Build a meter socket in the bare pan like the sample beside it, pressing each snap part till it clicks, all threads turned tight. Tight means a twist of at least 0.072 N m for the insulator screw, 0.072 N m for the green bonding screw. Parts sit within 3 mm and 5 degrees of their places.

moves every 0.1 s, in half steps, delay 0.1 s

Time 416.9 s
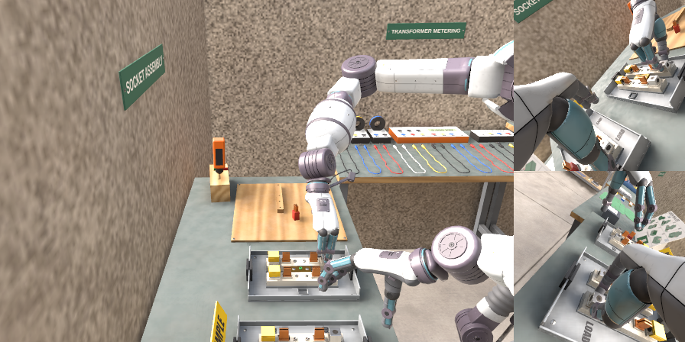C524 R544674492500600496495496400005t521539653i524575655m509555579e586578614 L549657427470595507580529448119t521514652i530370654m506370654e659573330

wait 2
R500500500t502518494i503481493
R500498500t499500500i500499500
R498494500t500499500i500501500
R498488500
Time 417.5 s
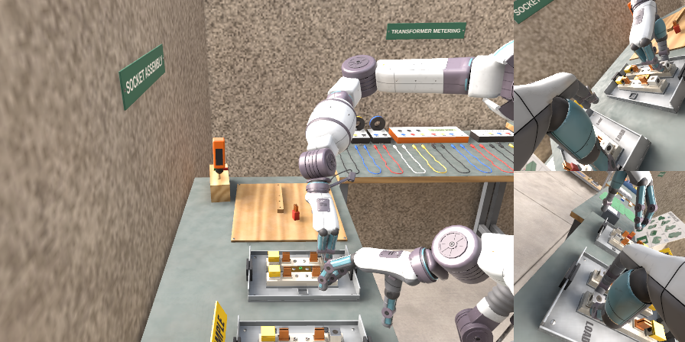C524 R544674492500600496495496400007t521538653i525576655m509555579e586577614 L549657427469595507580529448119t521514652i530370654m506370654e659573330

R500482500t500500499i500500499e500482500
R502474502i500500499
R502456502500504500500t500496500i499504500m500500501
R501442506500508498500t500495500i499507500m500499507
